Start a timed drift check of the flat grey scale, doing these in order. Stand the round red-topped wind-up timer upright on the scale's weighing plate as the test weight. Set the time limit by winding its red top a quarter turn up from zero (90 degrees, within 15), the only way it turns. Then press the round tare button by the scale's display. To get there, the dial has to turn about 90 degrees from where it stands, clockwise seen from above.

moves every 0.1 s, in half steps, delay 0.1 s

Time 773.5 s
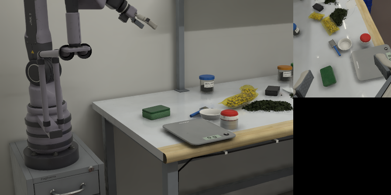C515 R502536606572562531544495410092

hold
R506508501500500502500
R518518499499502504500
R536538497498506509500
R555560498498510513500
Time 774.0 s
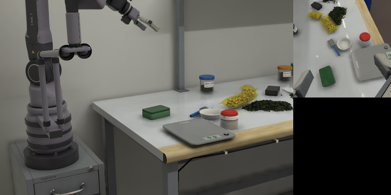C515 R505539606571564530543496410092

R569572497497510515500
R575578496497510517500
R577580496497512517500
R577580496497512517500
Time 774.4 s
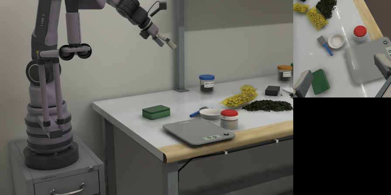C515 R520555605564573524536499407092

R578580495495512517500
R578580495495512517500
R578580495497512517500
R578578495497512517500
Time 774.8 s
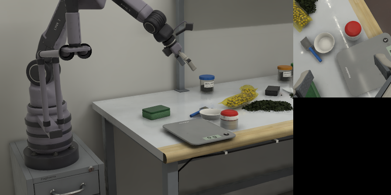C515 R537573604556581516528500404092

R579576497497512517500
R579576497497512517500
R579572497495512517500
R579570497495512517500
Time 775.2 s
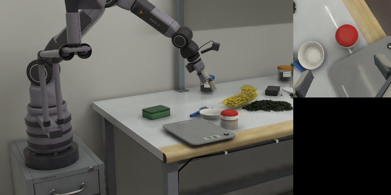C515 R555590603546589509519501402092

R563554498498510513500
R542536498499506506500
R524518499498504502500
hold
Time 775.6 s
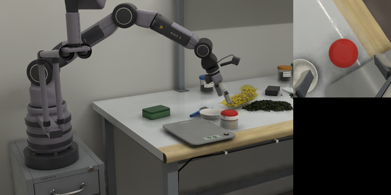C515 R567600603538592505513500401092

R502500500500500500500
hold
hold
R500506500
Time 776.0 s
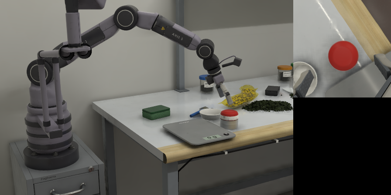C515 R568601603538592505513500401092

R502518500
R506538501
R511558502
R511566502
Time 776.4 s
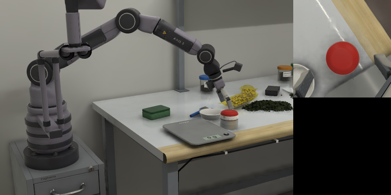C515 R569607603538592505513500401092

R509560502
R508546500
R506532501
R502520502
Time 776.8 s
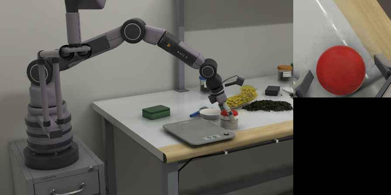C515 R571619603538592505513500401092

hold
R502502500
R500500500500500500460
R500500498500500500460
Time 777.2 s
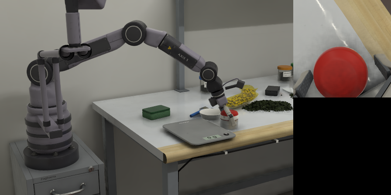C515 R571620603538592505513500401092

R500500500500500500460
R500500500500500500460
hold
hold
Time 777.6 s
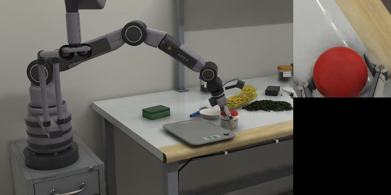C515 R571620603538592505513500401064

hold
hold
R500498500500500500490
R498490498500500500490
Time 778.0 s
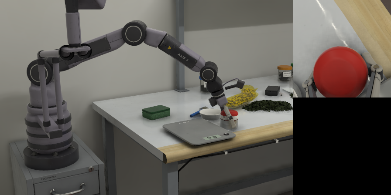C515 R571620603538592505513500401061

R498476498500500500490
R495458497
R491448498
R491458498
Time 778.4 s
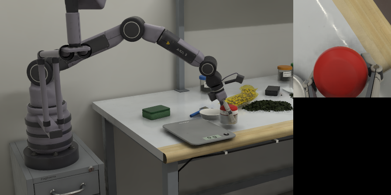C515 R570614603538592505513500401061

R495472497
R498486498
hold
hold
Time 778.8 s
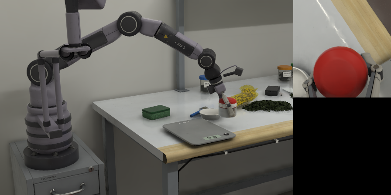C515 R569609603538592505513500401061

R498500498
R487498494500498500500
R471494487500494500500
R443492476500488500500
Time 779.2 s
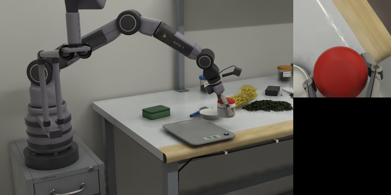C515 R567609602538592505514500401061

R418492465500484500500
R407494461500482500500
R407502461500482502500
R427522471500486502500
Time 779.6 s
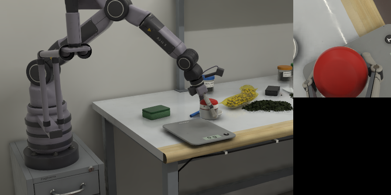C515 R549607594537592510526500403061

R456538482500488500500
R480538490
R493530497
R498518500
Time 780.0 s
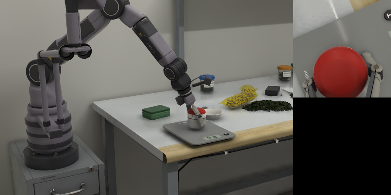C515 R540615591536592512532500405061

R500508500500500500525
R500506500
hold
hold
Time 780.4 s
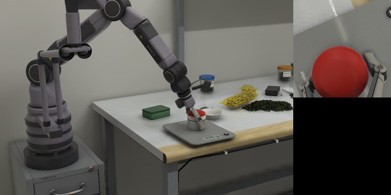C515 R540616590536592512532500405071

hold
hold
R500498502498498502500
R500492502494492513500
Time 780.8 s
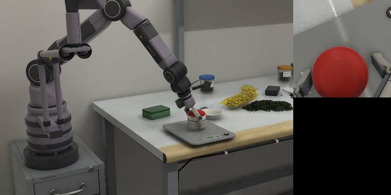C515 R540616591536592512532500405086

R500484502491486526500
R498476500488486533500
R498470498486486531500
R498472498484486532500
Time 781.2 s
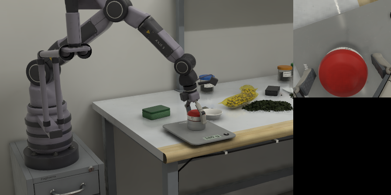C515 R540612591517598508541500409086

R498480500485482529500
R500490500489464518500
R500496500497444505500
R500500500500424500500
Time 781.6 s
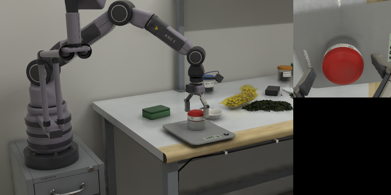C515 R540608591500600500561500420086

R500500500500410500500
R500500500500404500500
R500500500500406500500
R500500500500422500500
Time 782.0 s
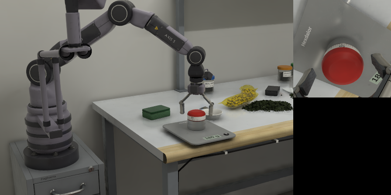C515 R540608591500600500597500475086

R500500500500444500500
R500500500500470500500
hold
hold
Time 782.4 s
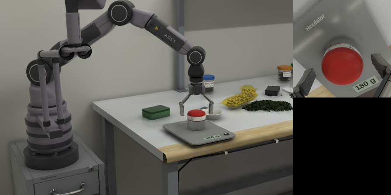C515 R540608591500600500599500511086

R500500498500502500483
R500500498500500500460
hold
hold
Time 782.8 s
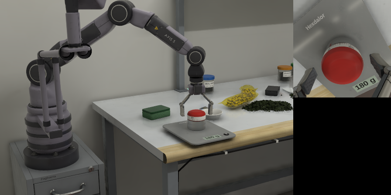C515 R540608590500600500599500511080

hold
hold
hold
hold
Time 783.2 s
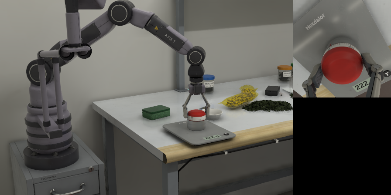C515 R540608590500600500599500511061

hold
R498502500
R498504500
R500508500500504500500
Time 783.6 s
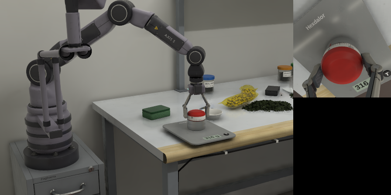C515 R540608590500600500599500511061

R500508500500526500500
R500510500500550500500
R500510500500576500500
R500510500500596500500
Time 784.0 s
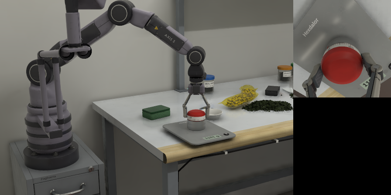C515 R540608590500600500599500485061

R500510500500604500500
R500510500500606500500
R500510500500606500500
R500510500500602500500
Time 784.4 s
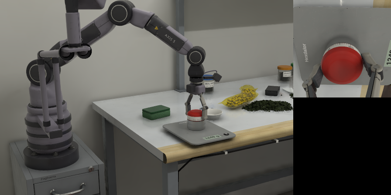C515 R540608590500600500560500420061

R500510500500582500500
R500508500500558500500
R500506500500536500500
R500504500500518500519
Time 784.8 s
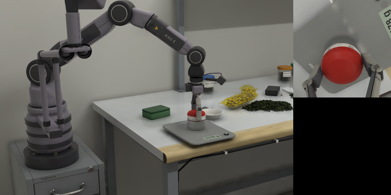C515 R540608590500600500511500401061

hold
hold
hold
hold
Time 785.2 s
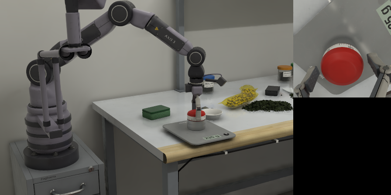C515 R540609590500600500506500400080

hold
R500498500500502498500
R500488500499502496500
R502476498499500492500
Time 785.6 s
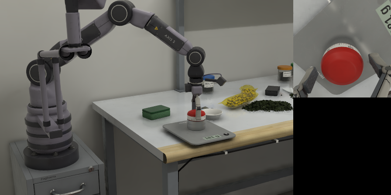C515 R540608590500600500505499400080

R508458490495500485500
R518446478494500477460
R535468459492500471460
R552500443492500469460
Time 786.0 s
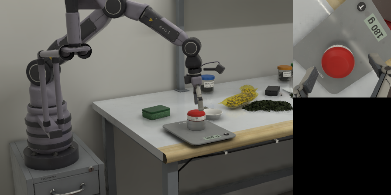C515 R543599587514599496505495400077

R554524441490500471460
R545534449491500475460
R532528463494500481460
R518520478497500486460
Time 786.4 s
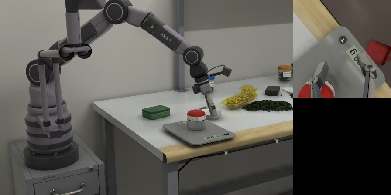C515 R554605575533594490503489401044

R508510488499500494461
hold
hold
hold
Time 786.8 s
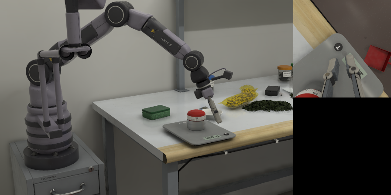C515 R555606573537592490503488401008

hold
R508506500
R516516499
R526528497
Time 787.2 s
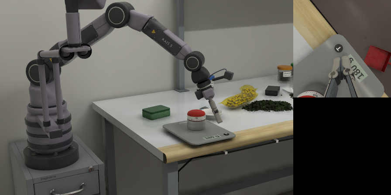C515 R556607573537592490503488401000

R532536496
R526536495
R516532497
R508524499
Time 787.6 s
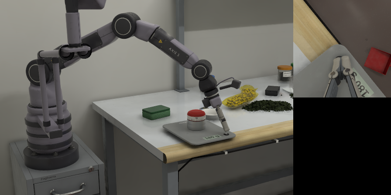C515 R562614572537592490503488401000

R502516500
R500510500
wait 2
R500494500
R498476500
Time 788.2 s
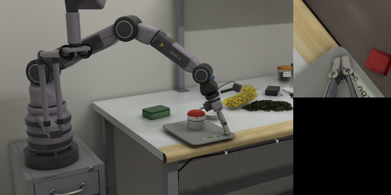C515 R563616572538592490503488401000

R494442501
R488414502500500500540
R483404505500500500540
R481410506500500500540
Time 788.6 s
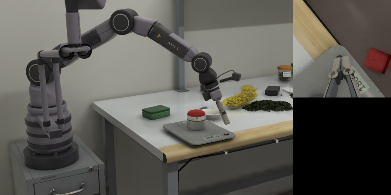C515 R561605573537592490503488401000

R487432505500500500540
R492458501500500500540
R496480501500500500540
R498494500500500500540
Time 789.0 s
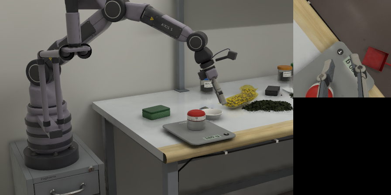C515 R558590573538592489503488401032

R500500500500500500540
R500500500500500500540
R500500500500500500533
hold
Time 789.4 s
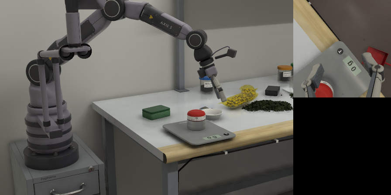C515 R558589573538592489503488401067

hold
hold
hold
hold
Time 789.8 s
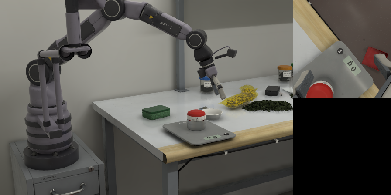C515 R558589574538592489503487401091

hold
hold
hold
hold
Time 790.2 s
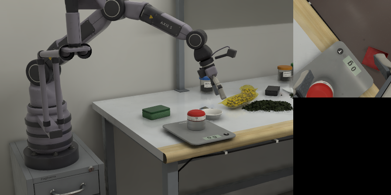C515 R558589574538592489503487401091

hold
hold
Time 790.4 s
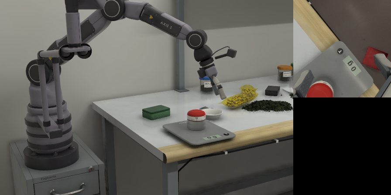C515 R558589574538592489503488401091

hold
hold
hold
hold
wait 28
done
